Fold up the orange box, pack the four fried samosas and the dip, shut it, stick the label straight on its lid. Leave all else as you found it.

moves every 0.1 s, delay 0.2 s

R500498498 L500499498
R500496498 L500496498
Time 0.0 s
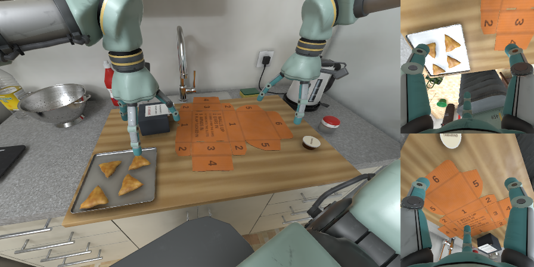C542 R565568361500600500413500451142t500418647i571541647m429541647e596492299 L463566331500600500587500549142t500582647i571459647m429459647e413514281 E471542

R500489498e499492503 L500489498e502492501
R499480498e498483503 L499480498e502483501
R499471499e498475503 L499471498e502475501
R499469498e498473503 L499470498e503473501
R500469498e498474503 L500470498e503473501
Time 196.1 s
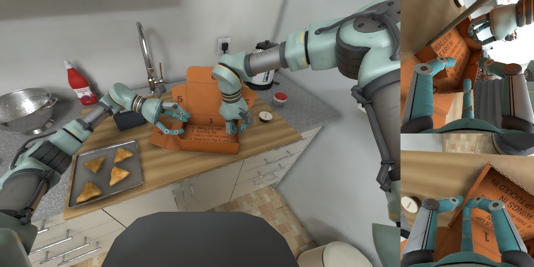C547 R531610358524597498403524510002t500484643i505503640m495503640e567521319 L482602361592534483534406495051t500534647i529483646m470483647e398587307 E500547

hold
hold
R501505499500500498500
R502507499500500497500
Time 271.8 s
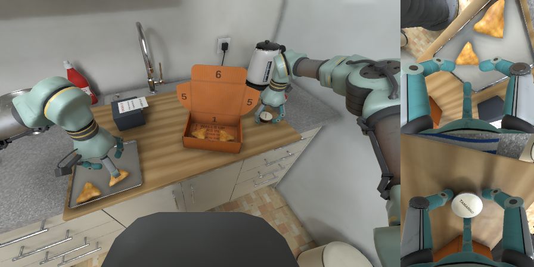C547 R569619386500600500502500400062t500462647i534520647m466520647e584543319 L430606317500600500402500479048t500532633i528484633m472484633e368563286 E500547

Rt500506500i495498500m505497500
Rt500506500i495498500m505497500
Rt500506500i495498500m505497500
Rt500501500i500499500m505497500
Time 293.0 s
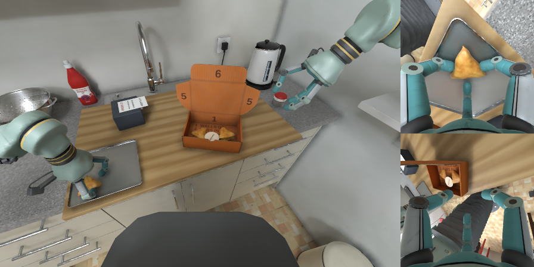C547 R564573356450587508567544440062t500461647i534520647m466520647e622528287 L411622310500600501400500505048t500533633i528483633m472484633e357563265 E500547

Li500501500
Lm504502500
Lm504502500
Lm504502500
Lm504502500
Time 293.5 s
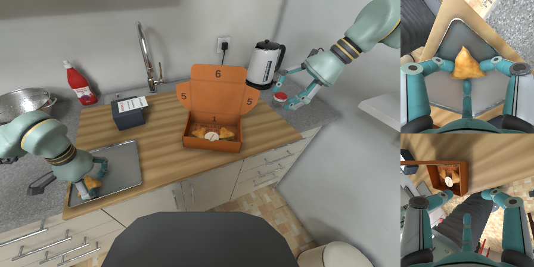C547 R564573356450587508567544440062t500461647i534520647m466520647e622528287 L411622310500600501400500505046t500533633i528483633m476486632e357563265 E500547

Lm504502500
Lm504502500
Lm504503500
Lm504503500
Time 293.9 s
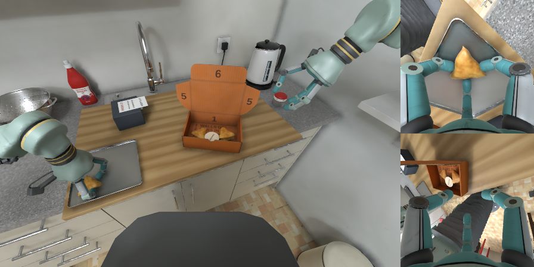C547 R564573356450587508567544440062t500461647i534520647m466520647e622528287 L411622310500600501400500505042t500533633i528483633m480488632e357563265 E500547

Lm504503500
Lm504502500
Lm504502500
Lt500498499i497502499m502501499
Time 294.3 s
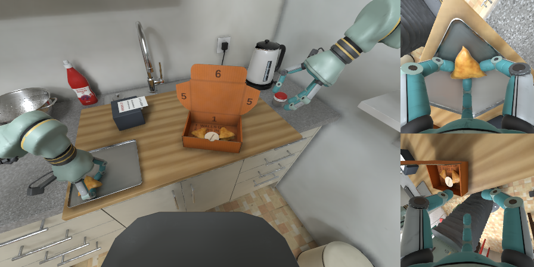C547 R564573356450587508567544440062t500461647i534520647m466520647e622528287 L411622310500600501400500505039t500533633i528483633m485491632e357563265 E500547

Lt500495499i494504498m504502497
Lt500495498i493504497m504502496
L500501498
Lt500497499i495503498m503502498
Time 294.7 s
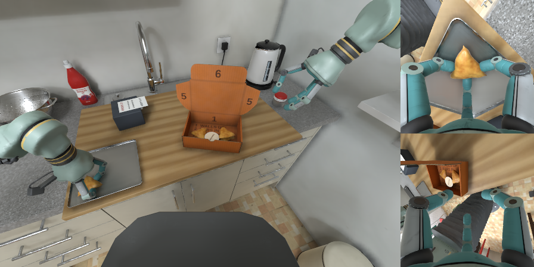C547 R564573356450587508567544440062t500461647i534520647m466520647e622528287 L411622310500600501400500505036t500532633i527484632m486492632e357563265 E500547

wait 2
L500496499
L500490499
L500473499
L502457499500501500500i496502499
L508444503500506500500
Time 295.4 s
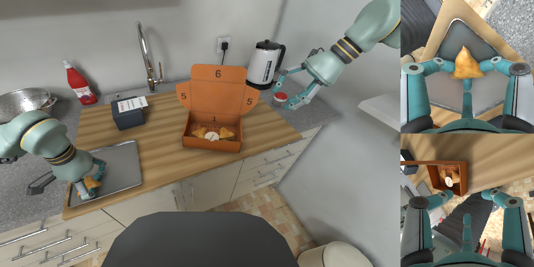C547 R564573356450587508567544440062t500461647i534520647m466520647e622528287 L411621310500600500400500505035t500531633i526485632m486493632e357563265 E500547

L518442509500513500500
L534456519500520500500
L549474528500525500500
L558489534499527501500
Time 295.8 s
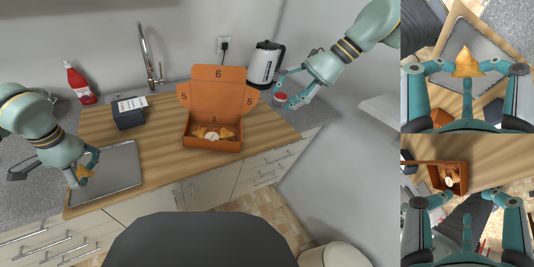C547 R564572356450587508567544440062t500461647i534520647m466520647e622528287 L414603312500600501401500512035t500531633i526485632m486493632e359558270 E500547

L560495536500527501500
L560497535500527500500
L560497534501527499500
L560496534501527499500
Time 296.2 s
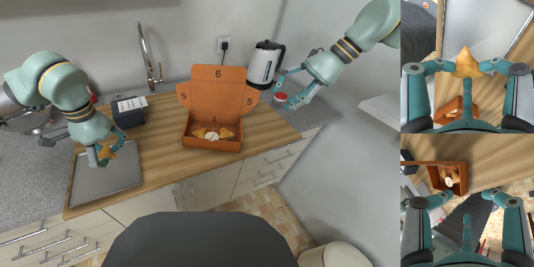C547 R564573356451587508567543440062t500461647i534520647m466520647e622528287 L433597323499600500410500543035t500531633i526485632m486493632e372555293 E500547

L560496535501526500500
L560497535500526500500
L560497535500526500500
L559497535501525499500
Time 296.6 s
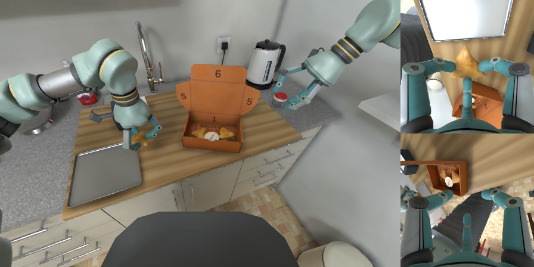C547 R564573355450587508567544440062t500461647i534520647m466520647e622528286 L455596336500600500429500571035t500531633i526485632m486493632e391552310 E500547

L559497535501522499500
L559497535501514499500
L558499534
L552512531
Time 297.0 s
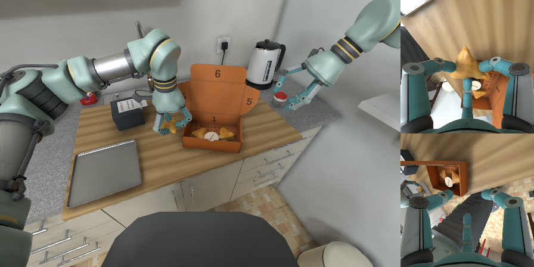C547 R563573355450587508567544440062t500461647i534520647m466520647e622528286 L477595349500600500455500589035t500531633i526485632m486493632e413547321 E500547

L542528525
L525541515
L510545507
L500540501
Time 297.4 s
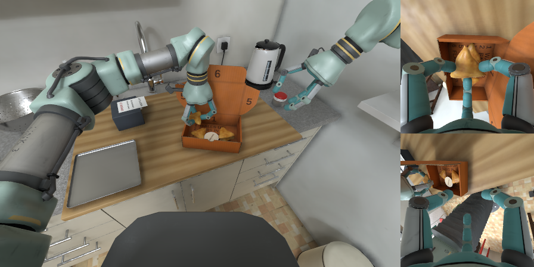C547 R563573355450586508567544440062t500461647i534520647m466520647e621528286 L497599361500600499460500592035t500531633i526485632m486493632e436547326 E500547

L497531499
L498519498501500500500
L499511498m504501497
hold
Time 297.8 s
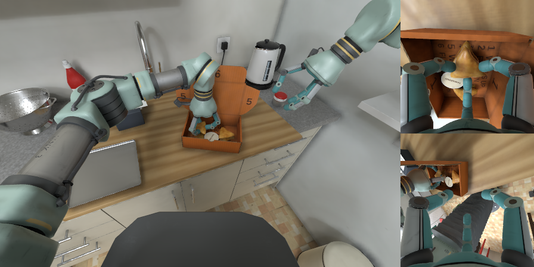C547 R563573355450587508567544440062t500461647i534520647m466520647e622528286 L500614363500600500460500592035t500531633i526485632m486493632e439557326 E500547

hold
Lt500497498i495501498
Lt500496498
Lm503501499
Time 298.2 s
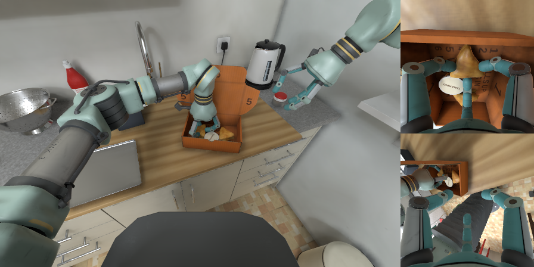C547 R563573355450586508567544440062t500461647i534520647m466520647e622528286 L500617363500600500460499592035t500531633i527485632m487493631e439559326 E500547

Lt500497499i496501499
Lt500499500i499501500m501500500
L499498499t500501500i501500500m499500500
L499495499t500502502i502499502m498499500
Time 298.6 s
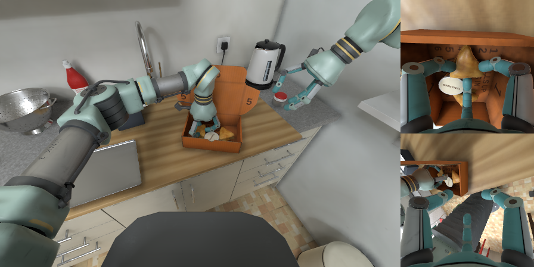C547 R563573355450586508567544440062t500461647i534520647m466520647e622528286 L500617363500600500460499592035t500531633i527485632m487492631e440559326 E500547

L499491499t500503503i503498504m497498500
L499485498t500502502m496498500
L498477498t500500499i500499500m489494501
L498466497t500498498i498500498m488493502
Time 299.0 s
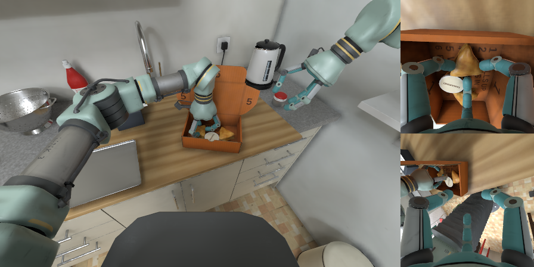C547 R563573355450586508567544440062t500461647i534520647m466520647e622528286 L500616363500600500460500592039t500533635i529484634m485491631e440558326 E500547

L496457495t500499498m490494502
L488451493501503499500
L477453492503507497500e475476498
L468464493507518493500
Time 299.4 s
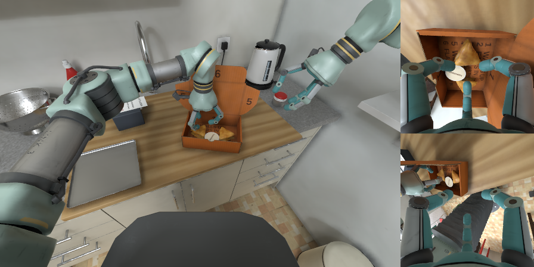C547 R563573355450586508567544440062t500461647i534520647m466520647e622528286 L499603362500600501460499592047t500532633i528484633m474485632e439551326 E500547

L463477494512528489500
L461486494515535487500
L461489494516537486500
L461489495516537487500
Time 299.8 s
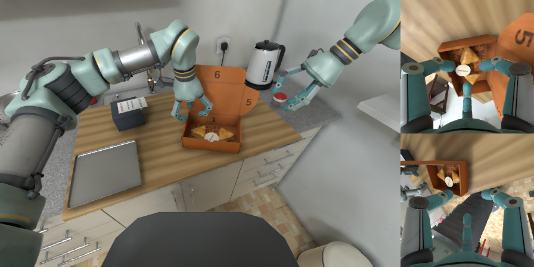C547 R563573355450586508567544440062t500461647i534520647m466520647e621528286 L488592361511599510483492598048t500532633i528484633m472484633e423546324 E500547

L462489497516537487500
L462488498516537486500
L462487500516537486500
L462487502516537486500
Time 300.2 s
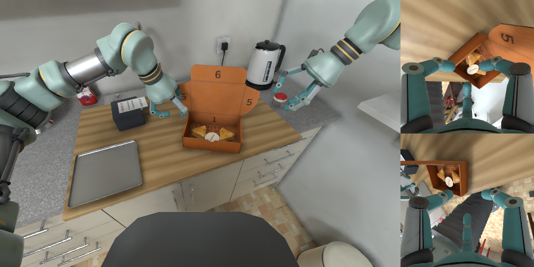C547 R564573355450586508567544440062t500461647i534520647m466520647e622528286 L476588360534592519526471592048t500532633i528484633m472484633e400552315 E500547

L462487504516537486500
L463487505516538486500
L466486505515536487500
L477490503511525491500
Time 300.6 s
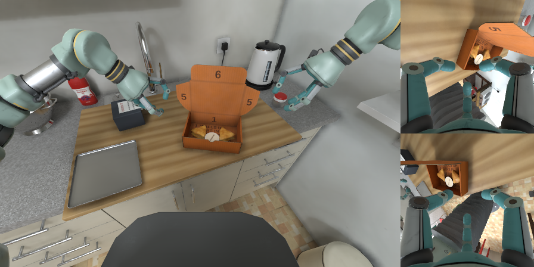C547 R564573355450586508567544440062t500461647i534520647m466520647e622528286 L463584361558580514556448564048t500532633i528484633m472484633e384557304 E500547

hold
hold
L501498498
hold
